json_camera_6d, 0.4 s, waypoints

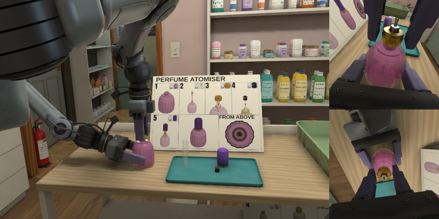R -75 83 964, 4 97 25, 19 -25 95, 38. L -68 155 981, 95 29 -4, -12 25 -96, 75. Base. Camera 420, -4 -97 -24
{"right": {"position": [-0.075, 0.083, 0.964], "rotation": [-0.981, -0.009, 0.192, 0.188, -0.248, 0.950], "gripper": 0.038}, "left": {"position": [-0.068, 0.155, 0.981], "rotation": [0.273, -0.923, -0.271, -0.121, 0.247, -0.961], "gripper": 0.075}, "base": [0.000, 0.000, 0.000]}

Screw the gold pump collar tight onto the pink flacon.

{"right": {"position": [-0.074, 0.083, 0.964], "rotation": [-0.982, 0.081, -0.170, -0.184, -0.237, 0.954], "gripper": 0.038}, "left": {"position": [-0.068, 0.155, 0.982], "rotation": [0.273, -0.923, -0.271, -0.120, 0.247, -0.962], "gripper": 0.065}, "base": [0.000, 0.000, 0.000]}
